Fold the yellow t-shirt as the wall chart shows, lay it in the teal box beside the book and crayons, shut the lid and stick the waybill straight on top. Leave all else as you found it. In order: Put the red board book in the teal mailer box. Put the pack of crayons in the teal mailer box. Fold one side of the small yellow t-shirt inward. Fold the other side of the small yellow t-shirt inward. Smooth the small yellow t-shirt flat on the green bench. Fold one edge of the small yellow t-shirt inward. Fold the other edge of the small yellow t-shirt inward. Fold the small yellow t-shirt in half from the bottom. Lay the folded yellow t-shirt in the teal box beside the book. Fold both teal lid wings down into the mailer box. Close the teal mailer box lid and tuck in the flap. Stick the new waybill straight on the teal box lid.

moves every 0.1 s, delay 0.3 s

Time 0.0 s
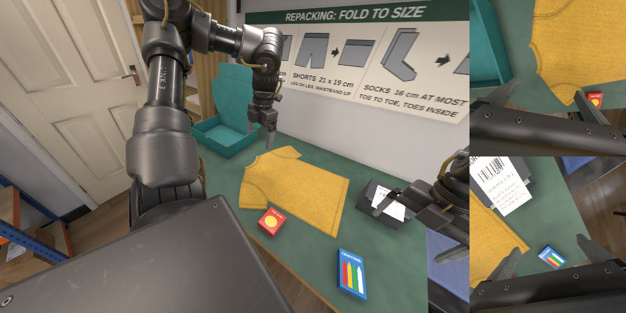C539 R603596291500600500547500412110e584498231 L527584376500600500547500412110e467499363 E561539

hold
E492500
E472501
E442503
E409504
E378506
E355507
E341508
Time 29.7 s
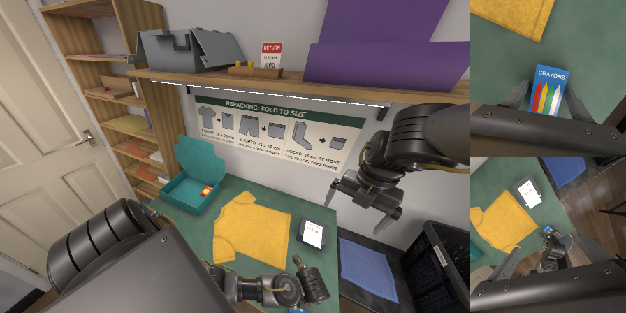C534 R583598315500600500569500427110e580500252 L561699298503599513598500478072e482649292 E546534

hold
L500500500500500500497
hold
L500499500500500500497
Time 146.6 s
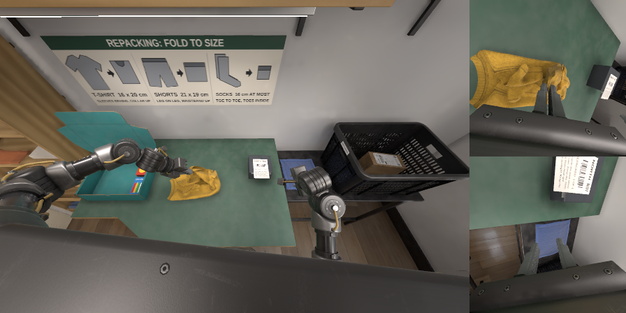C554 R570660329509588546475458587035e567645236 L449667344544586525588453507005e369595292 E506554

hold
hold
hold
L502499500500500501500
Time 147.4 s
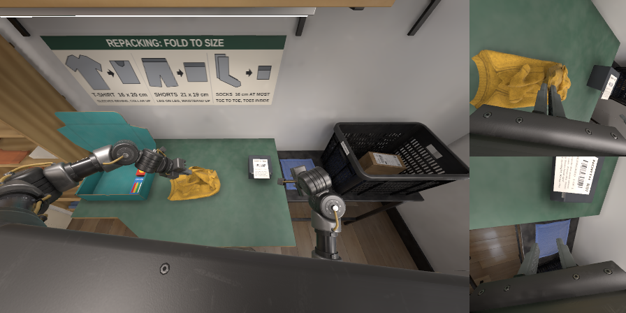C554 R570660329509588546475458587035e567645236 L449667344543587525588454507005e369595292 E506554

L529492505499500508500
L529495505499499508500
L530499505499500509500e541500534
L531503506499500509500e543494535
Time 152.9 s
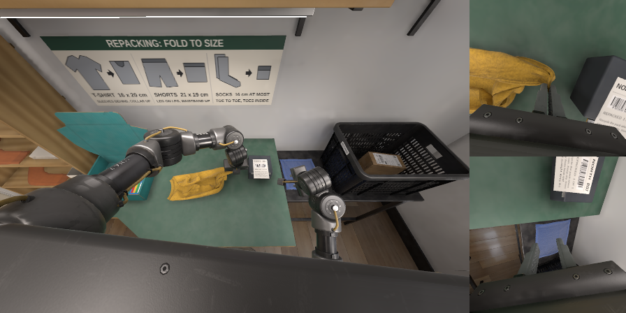C554 R570661329509588546475458587035e567645236 L505682353499598518600499508005e448595327 E506554

L508508502499500500500
L507507502498500500500
L506507501
L504506501498500499500
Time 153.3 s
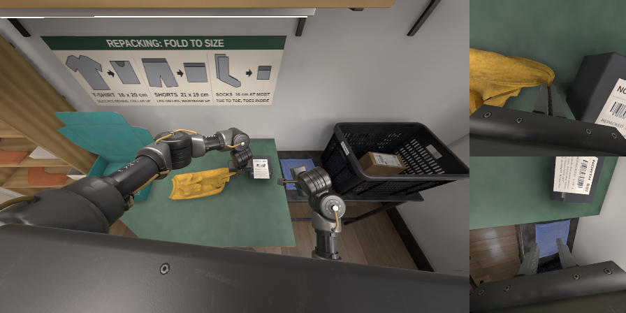C554 R570660329509588546475458587035e567645236 L510687354498599516600500508005e457596325 E506554

hold
hold
hold
L500500500500500500504
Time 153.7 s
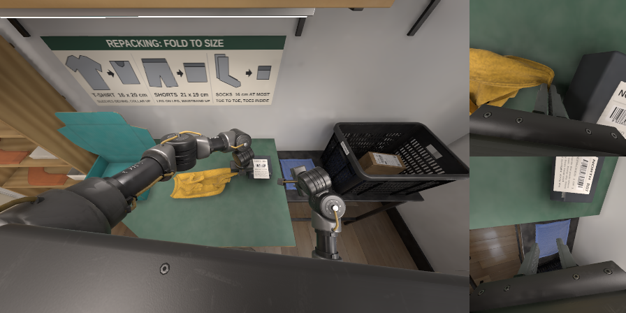C554 R570660329509588546475458587035e567645236 L512689354499599514600500508005e460597323 E506554

hold
L500500500500500500509
L500499500
L500499500500500500508
hold
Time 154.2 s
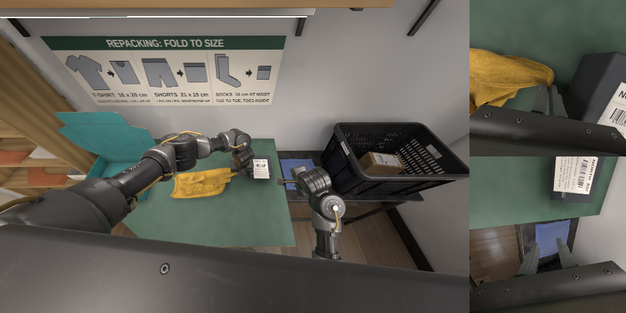C554 R570661329509588546475458587035e567645236 L512689355499599514600500508007e460597323 E506554

L500499500
L500496500
L501492500
L501488500
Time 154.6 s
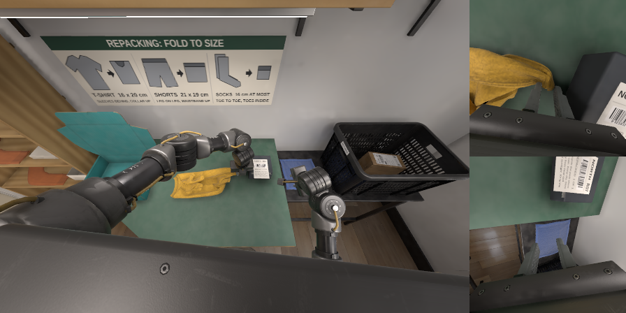C554 R570660329509588546475458587035e567645236 L512689355499599514600500508024e461597323 E506554

L501486499500501500504
L499484498500502501500
L498483497500503501506
L496481496499505501500e492488508
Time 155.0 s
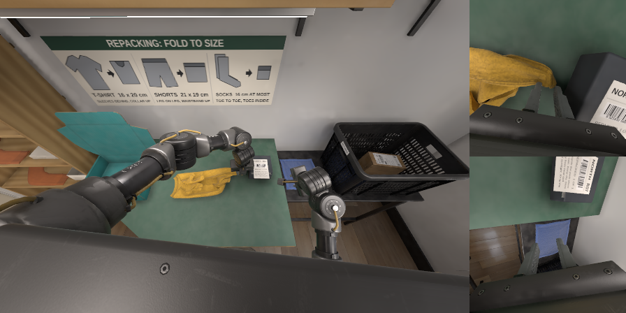C554 R570661329509588546475458587035e567645236 L512686355499599514600500508024e460596324 E506554

L494480496498508501500
L493480495498511501500
L492481495498512501505e489485509
L493486494498512501500e491483509
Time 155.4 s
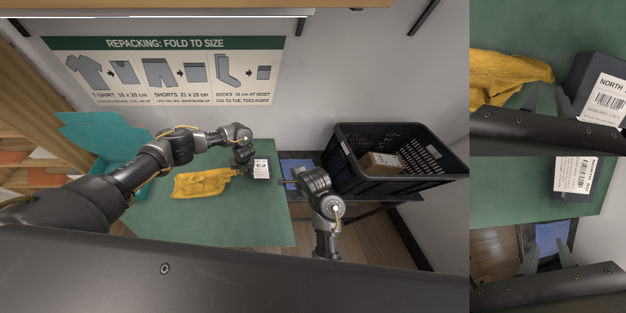C554 R570661329509588546475458587035e567645236 L511680354499599514600501505030e458593326 E506554

L494490495498513502500e494482508
L494495495498513502500e496487506
L495497496499512501500
L495499496499512501500e495491504
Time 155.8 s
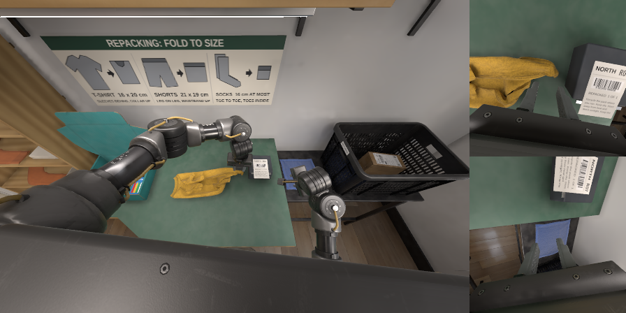C554 R570660329509588546475458587035e567645236 L509672351499599511599502487035e453585331 E506554

L496500496499512501503e497490504
L496500496499513501500e498490504
L496500496499513501500
L496500497498514501500
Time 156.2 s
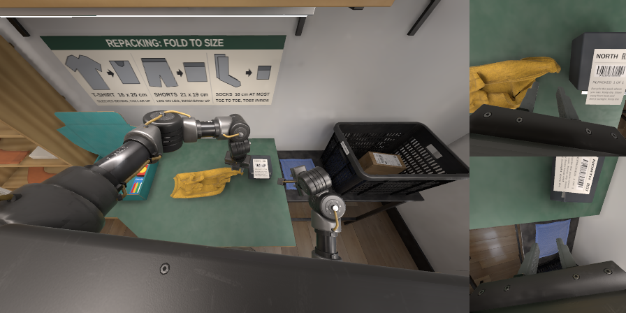C554 R570660329509588546475458587035e567645236 L507671350499599510596503473035e451582332 E506554

L495500497498514501500
L495500497499515501500
L496500496499515501500
L496500496499515501500
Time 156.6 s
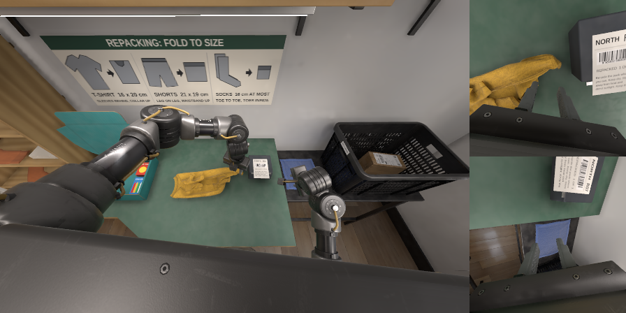C554 R570660329509588546475458587035e566645236 L505671349499600509590504456038e450580333 E506554

L497500497499515501503
L496501497499516501500
L497501497499517501500
L496501496499517501500
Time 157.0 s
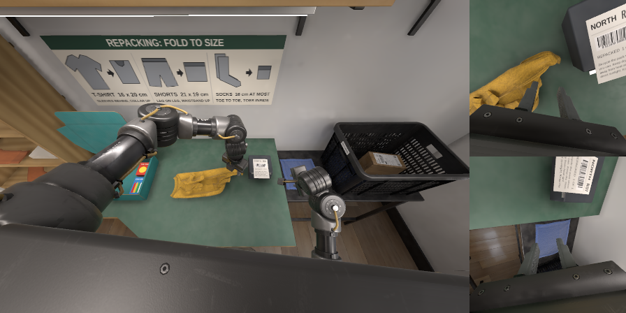C554 R570660329509588546475458587035e567645236 L503671347500600507579505439038e449578334 E506554

L496500497499517501500
L496500497499517501500
L497500498499518501503
L498501497499518501500e502492502
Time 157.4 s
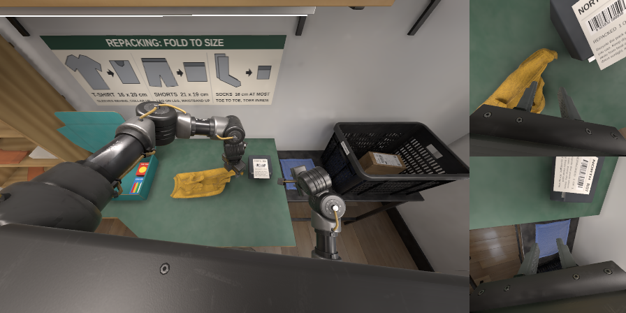C554 R570660329509588546475458587035e567645236 L502672346500600506562505422041e448577334 E506554

L497501497499519501500
L498501497499519501500
L497501497499520501500
L498501498500520501500
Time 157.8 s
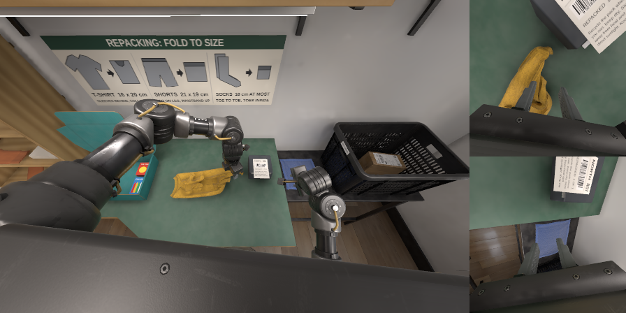C554 R570660329509588546475458587035e567645236 L501672345500600505544504411044e447576335 E506554

L498501498500519501500
L499501499499513500500
L499500499499506500500
hold
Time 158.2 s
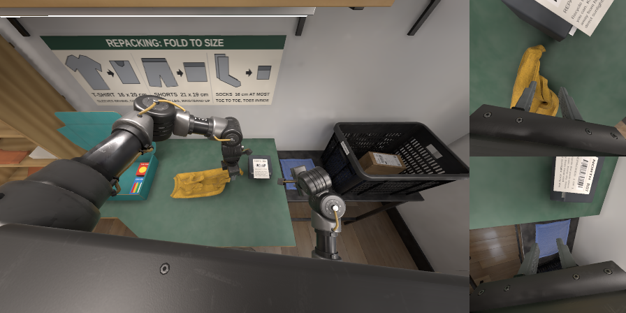C554 R570660329509588546475458587035e567645236 L500672344499600504520504402044e447574335 E506554

hold
L500500500
L498505500501500500495
L494513499
